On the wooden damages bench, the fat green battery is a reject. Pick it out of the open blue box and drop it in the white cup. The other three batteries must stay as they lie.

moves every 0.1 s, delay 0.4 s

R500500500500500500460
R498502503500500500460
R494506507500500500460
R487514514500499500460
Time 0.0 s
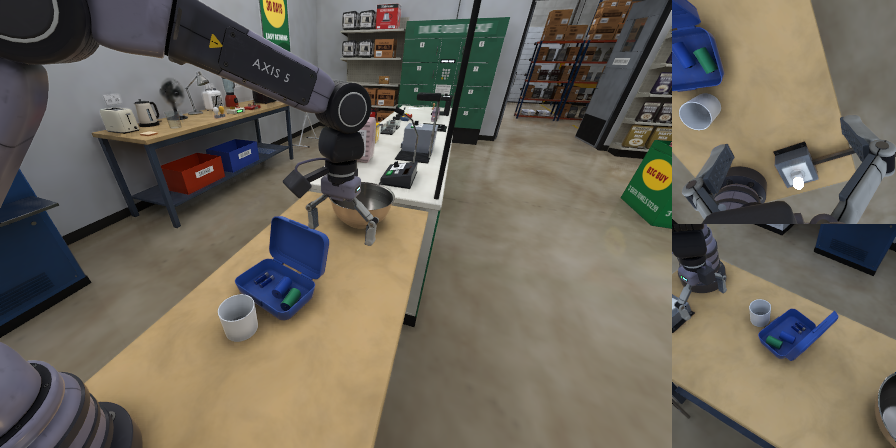C531 R502566349500600500588500452092

R480524523500498500464
R477531527500497500500
R476535527500497500500
R477538526500498500500
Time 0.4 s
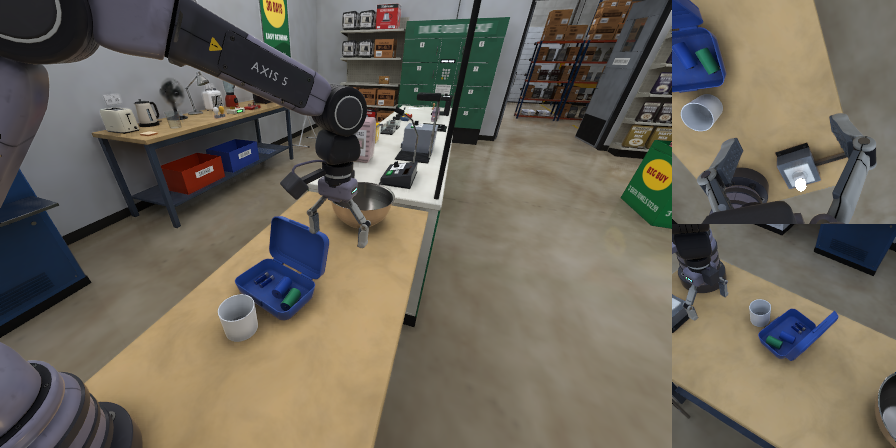C531 R500569353500600500588500453070

R478540525500498501500
R479540524500497501500
R480541523500497500500
R481542523500498500500
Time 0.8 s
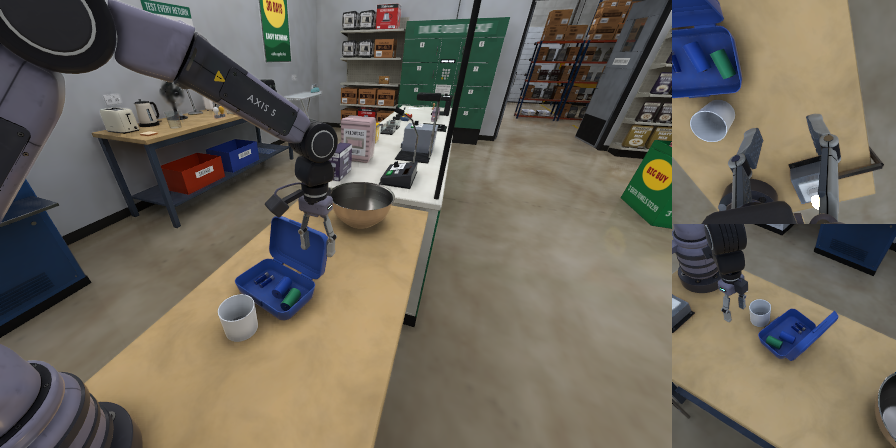C531 R489585365500600500590500456043

R482542522500498500500
R481542521501497500500
R481543521501497500500
R483540520500498500500
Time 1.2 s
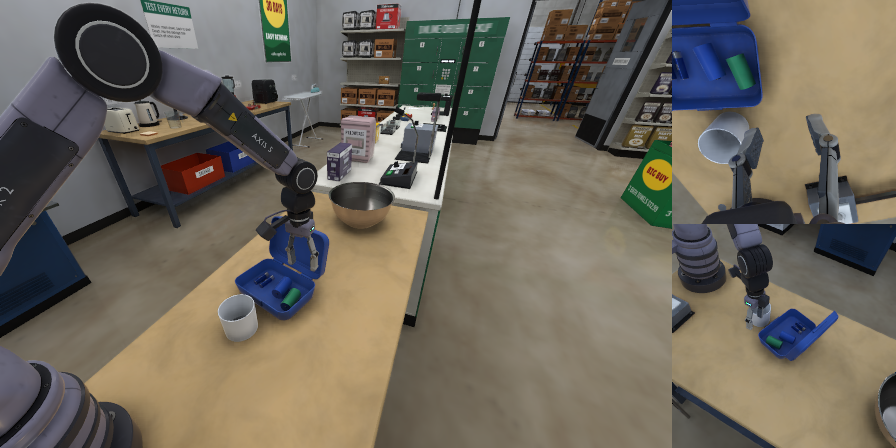C531 R481603375500600499592500460043

R486535517500498500500
R490525512
R494514506500499500500
R498506503
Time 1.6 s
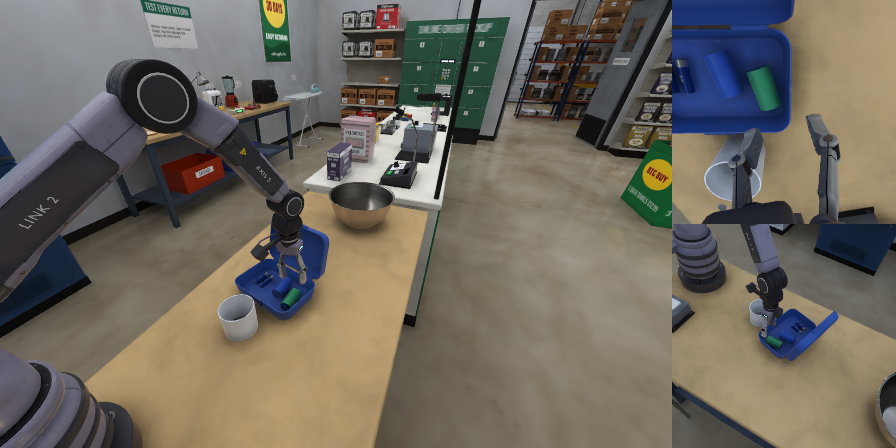C531 R473621385500600500593500463043

R499502501
hold
hold
R500500500500500500493
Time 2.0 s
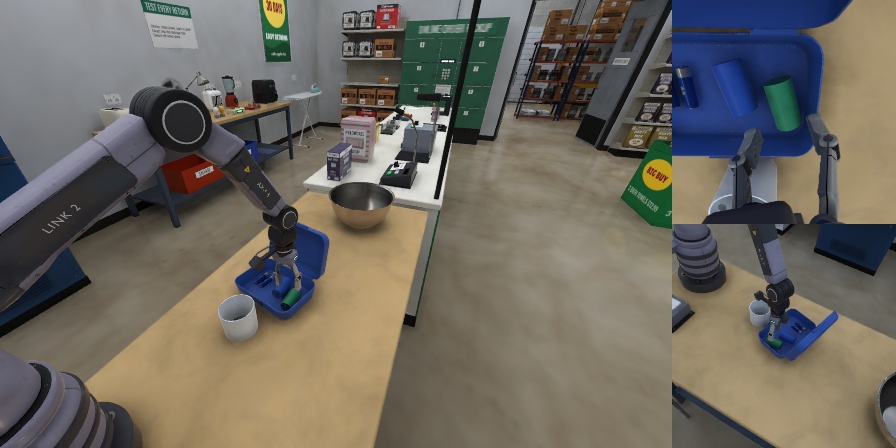C531 R470629388500600500594500465043

R500504500
R499508499
R498514498
R498518498
R499518499
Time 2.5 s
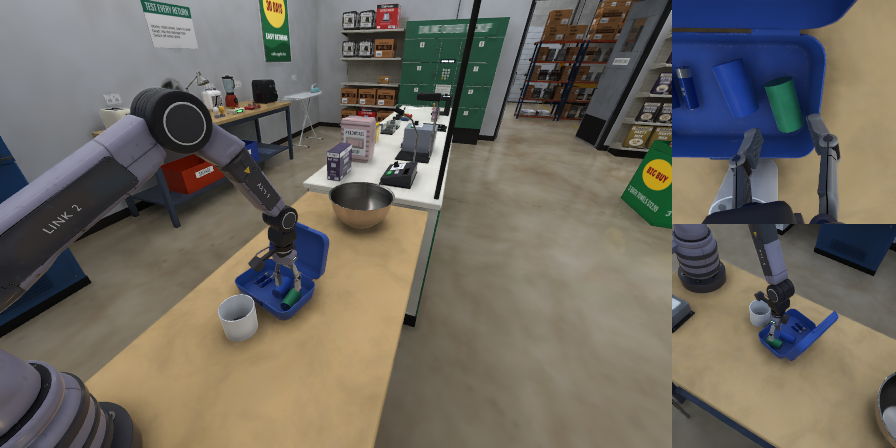C531 R470629388500600500594500465039

R502516500
R502515499
R501514499
R500510500
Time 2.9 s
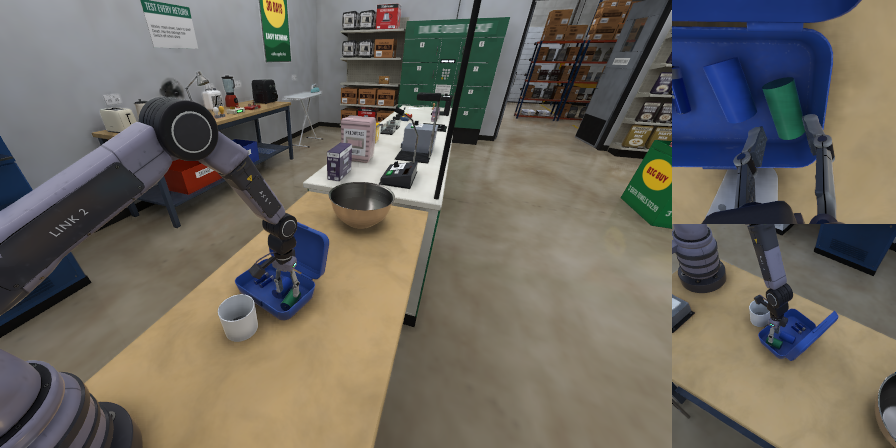C531 R469635387500600500594500465036

R500505500
hold
R500501500
hold
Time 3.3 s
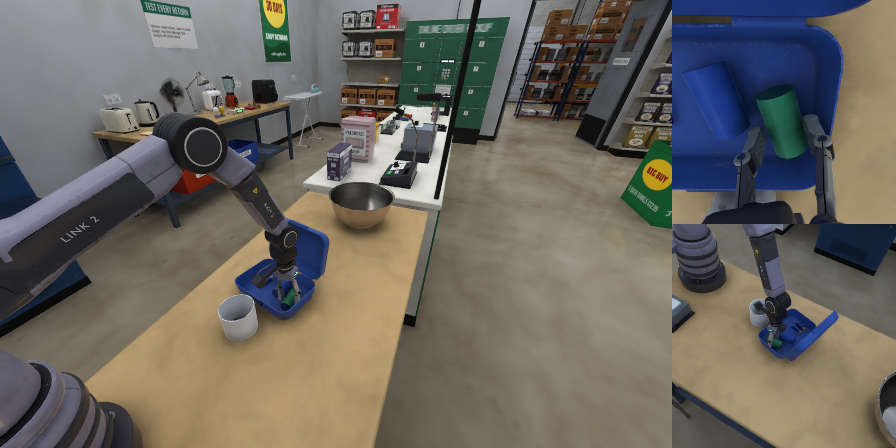C531 R470642387500600500594500465036

hold
R500500500501500500464
hold
hold
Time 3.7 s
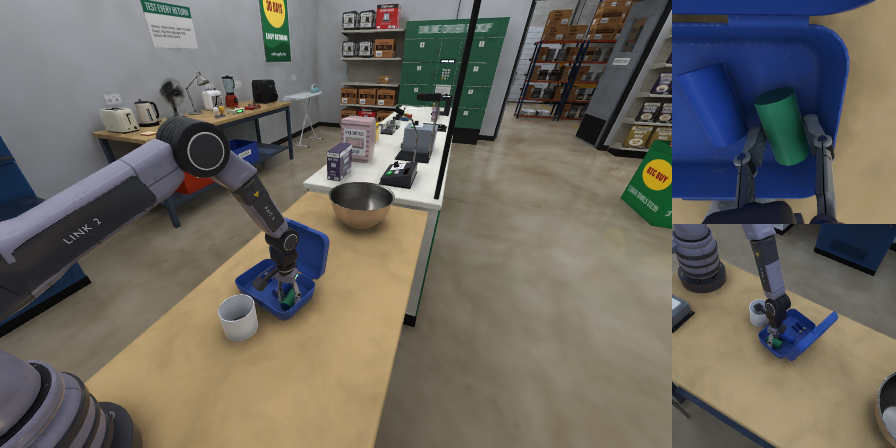C531 R470643387500600500594500465036

hold
hold
hold
hold
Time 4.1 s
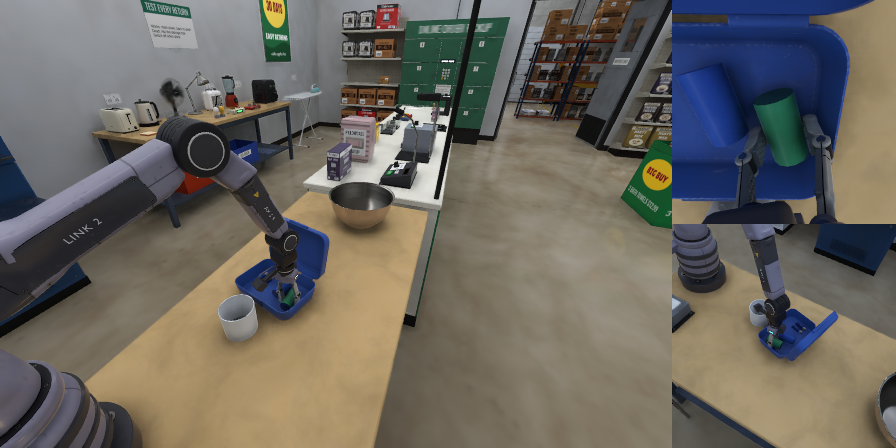C531 R470643387500600500594500465033

R500497500
R500492500
R500483500
R500473500
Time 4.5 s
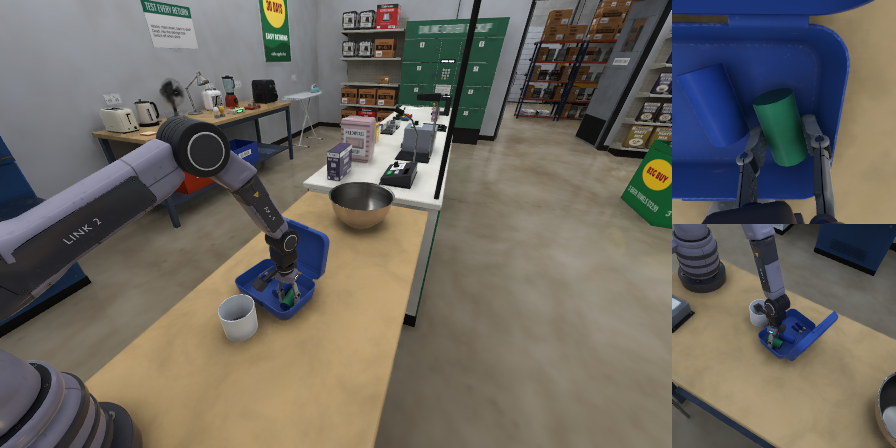C531 R470643387500600500594500465032

R498463498
R494458496
R486459490
R477462484
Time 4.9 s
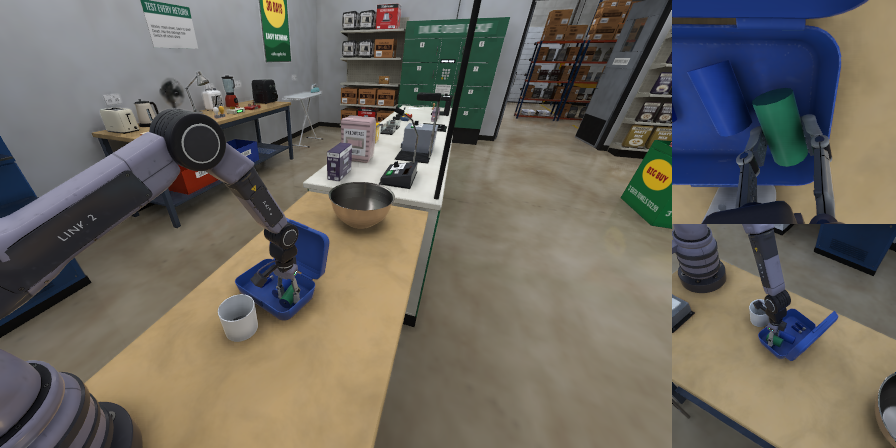C531 R469636387500600501594500465032

R468471478
R463481474
R462493473
R462502474
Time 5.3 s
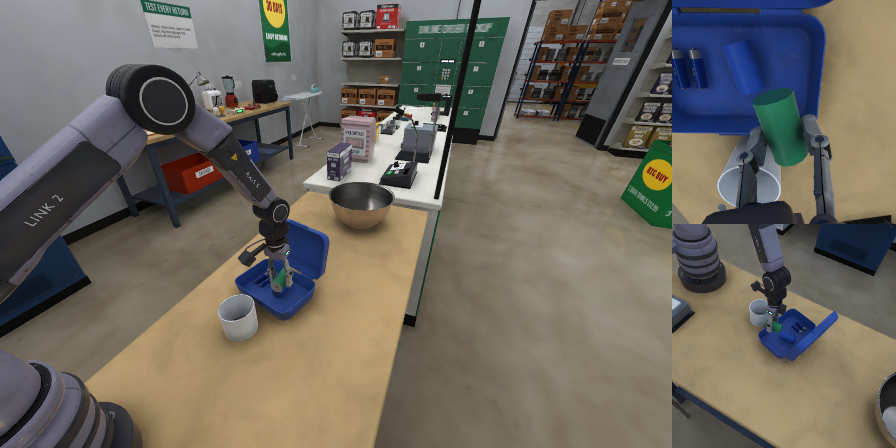C531 R463618383500600501594500465032

R470510480
R480514486
R489512492
R495507497
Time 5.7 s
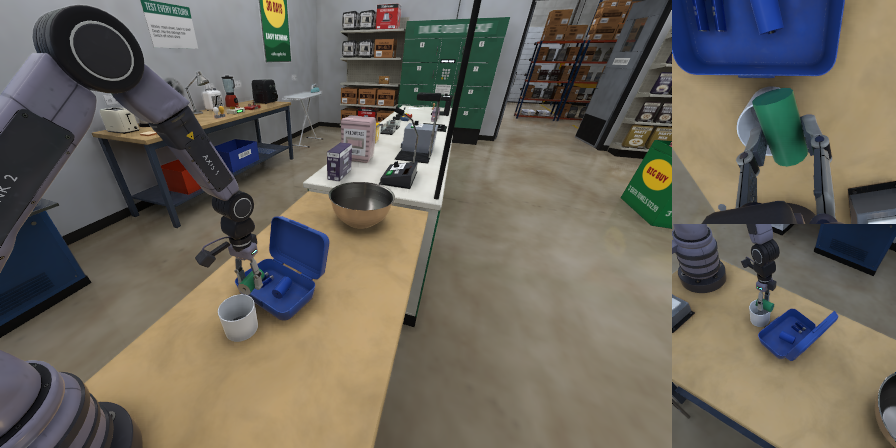C531 R447615372500600501594500465032

hold
hold
hold
R500500500
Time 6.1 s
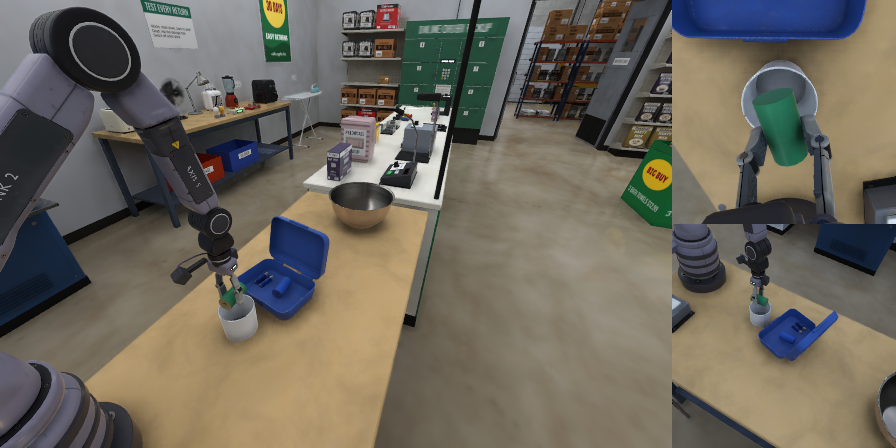C531 R441620368500600500594500465032

R500501500
R500503501
R500506502
R500514503
R500522503
R500526502
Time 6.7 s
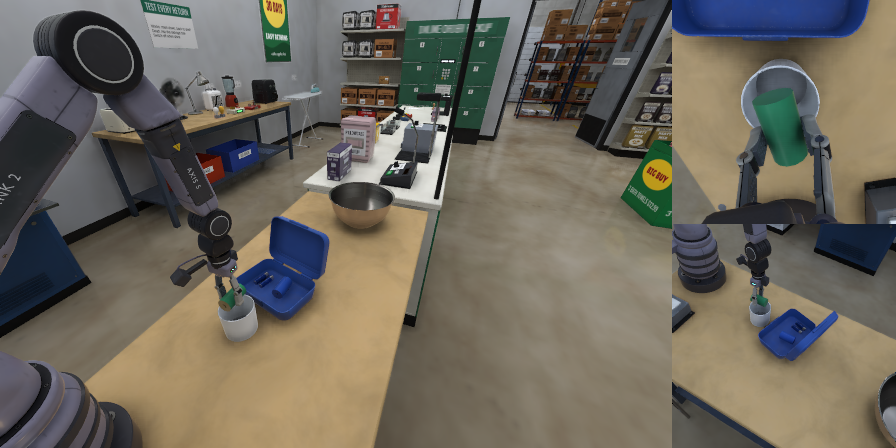C531 R441620368500600500594500465032

R500528501
R500526500
R500523500
R500519500
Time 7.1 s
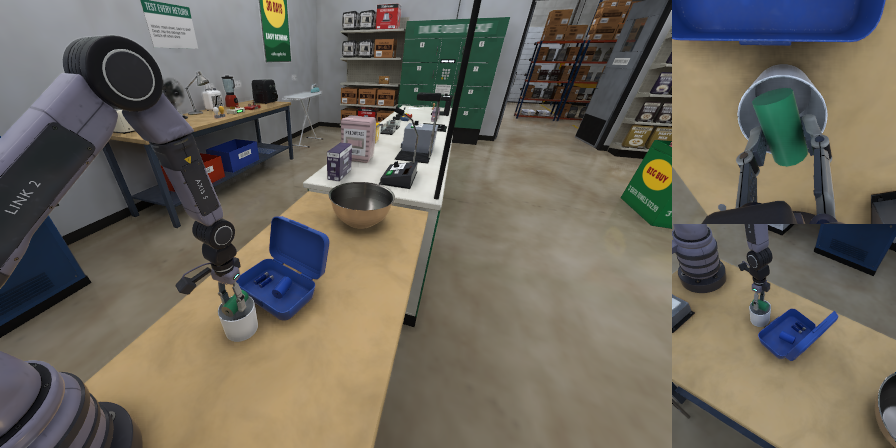C531 R441629369500600500594500465032

R500516500
R500511500
R500506500
hold
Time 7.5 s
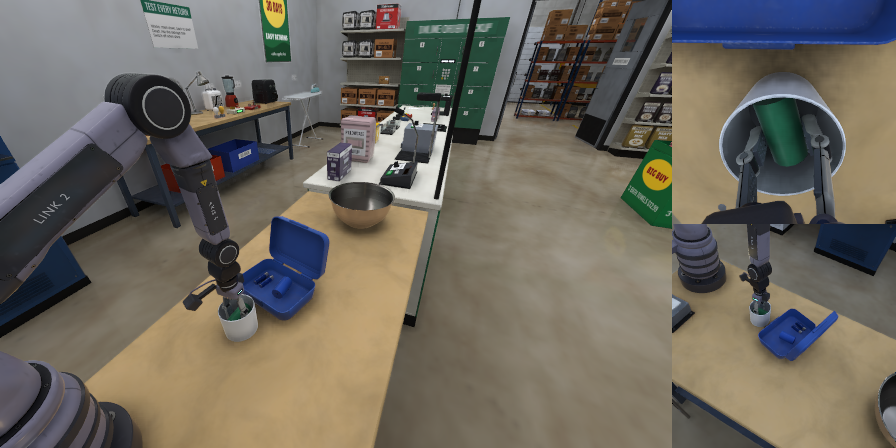C531 R441639369500600500594500465032

hold
hold
R500500500500500500510
R500500500500500500504
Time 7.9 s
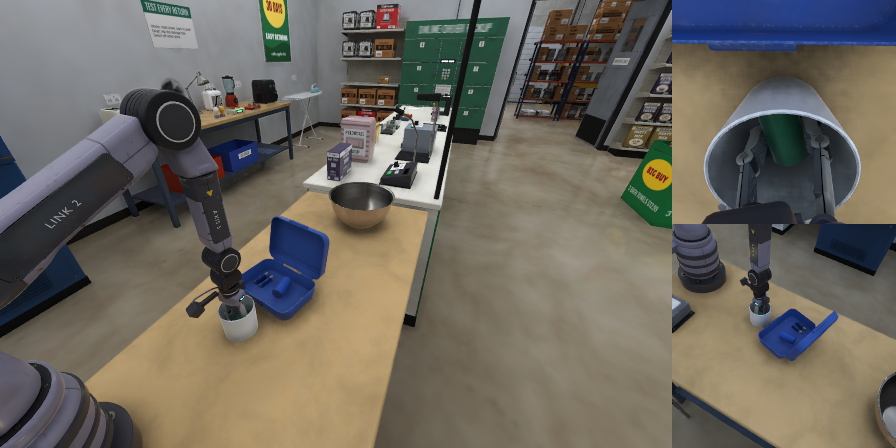C531 R441643369500600500594500465032

hold
hold
R500499499
R500496499
R500491500
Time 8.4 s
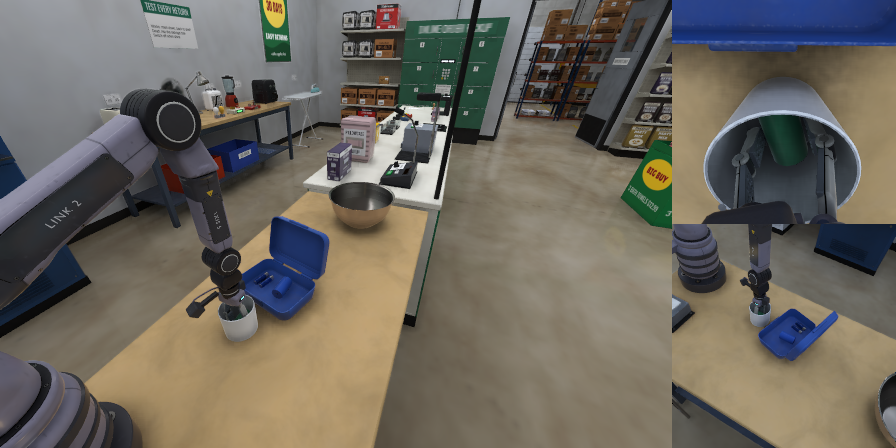C531 R441643369500600500594500465037

R500485500
R500477500499501500500
R500470500
R500464500
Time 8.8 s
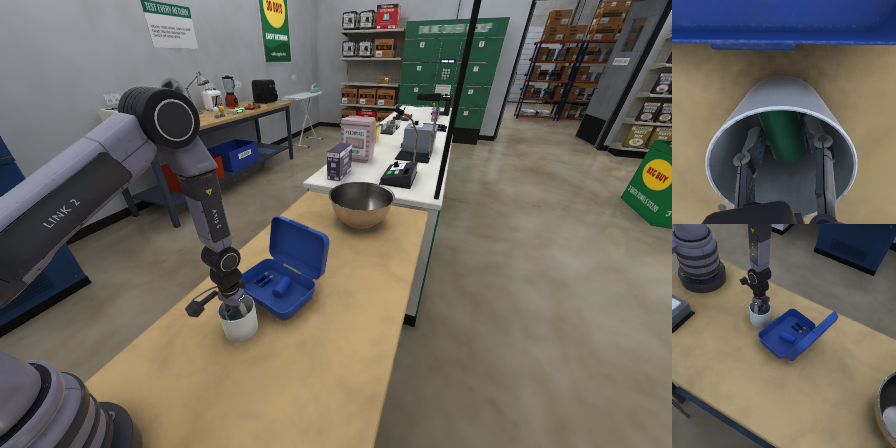C531 R441642369500600500594500465036

R500460500
R500461501
R500464501
R500472500500499500540
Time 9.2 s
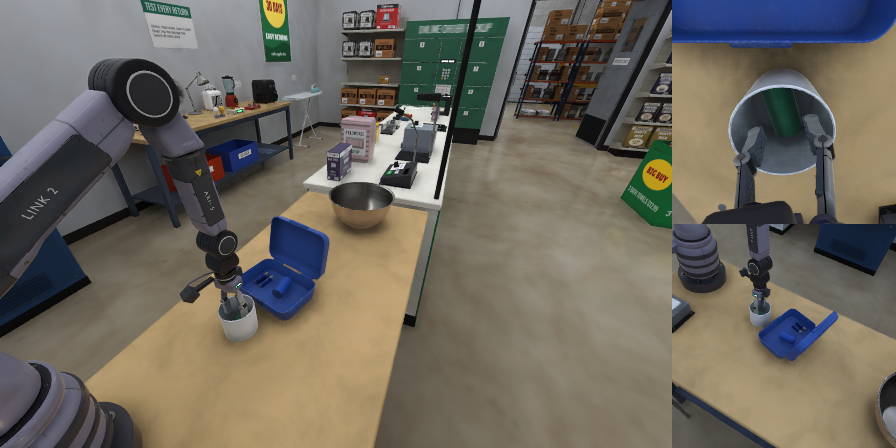C531 R441628369500600500593500464036

R501483500500500500540
R501492500500500500540
R500497500500500500540
R500499500500500500540
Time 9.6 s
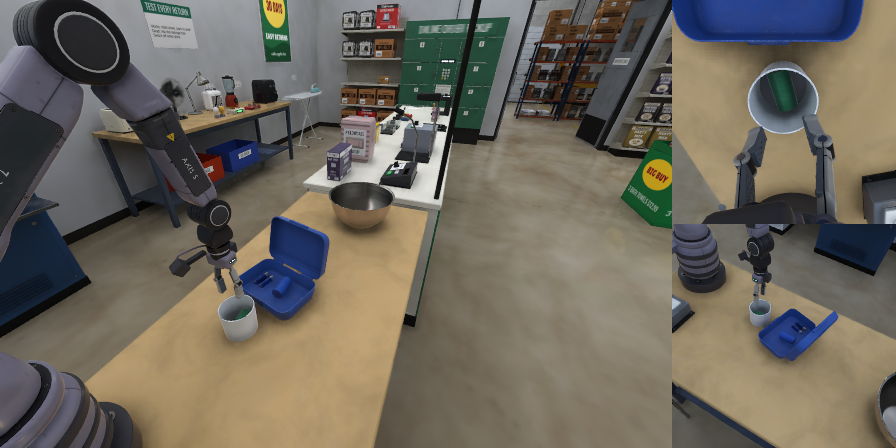C531 R441613369500600500593500464037

R500500500500500500534
hold
hold
hold
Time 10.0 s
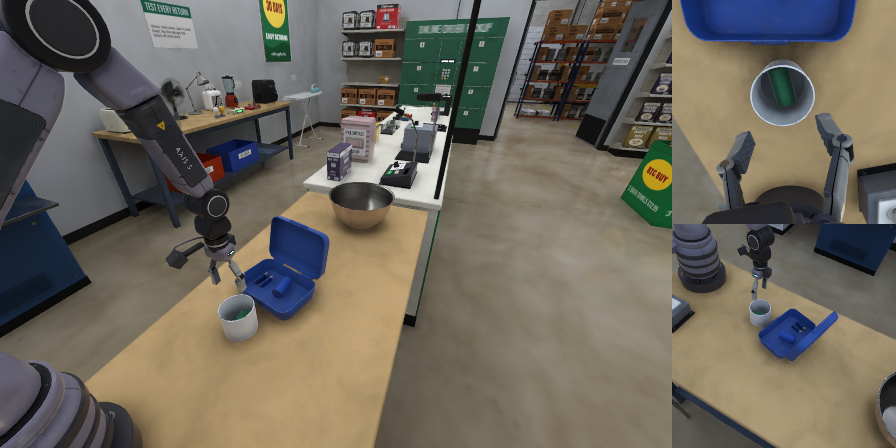C531 R441611369500600500593500464067

hold
hold
hold
hold
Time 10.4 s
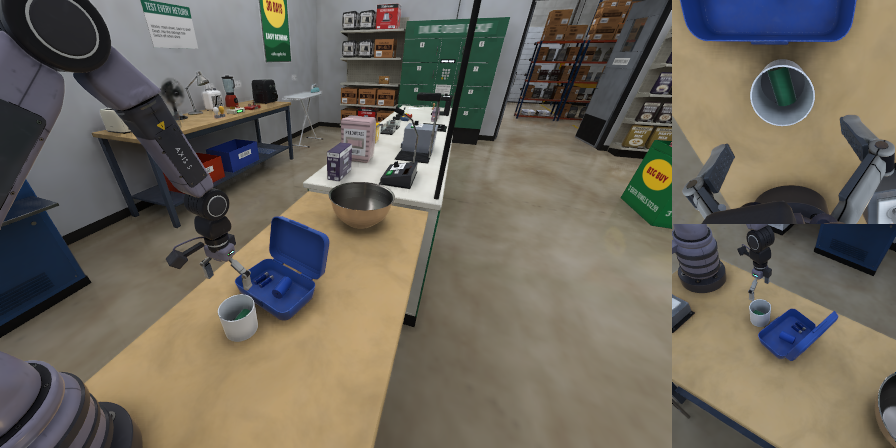C531 R441611369500600500593500464092

hold
hold
hold
hold
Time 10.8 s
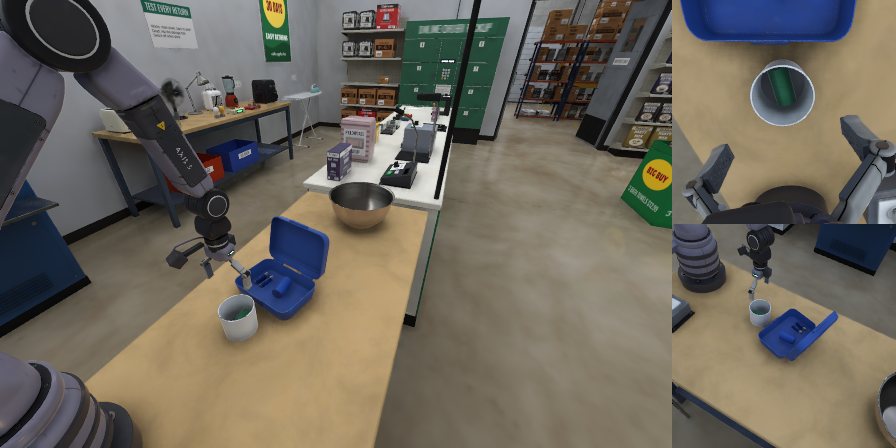C531 R441611369500600500593500464092

hold
hold
hold
hold
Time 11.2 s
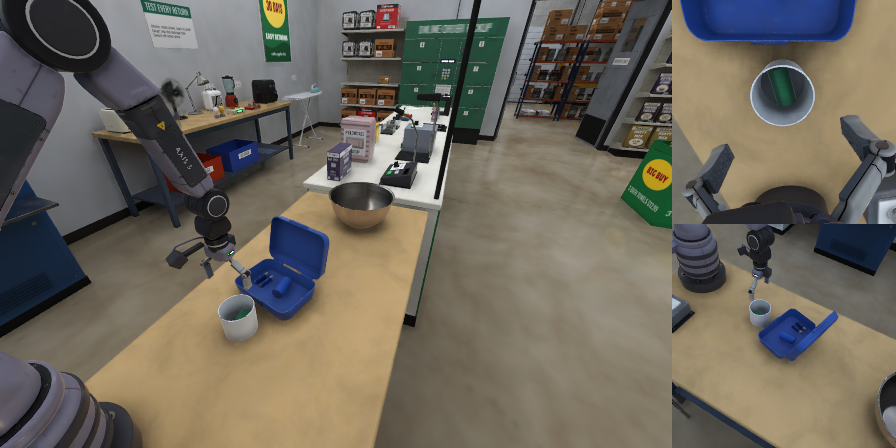C531 R441611369500600500593500464092

done
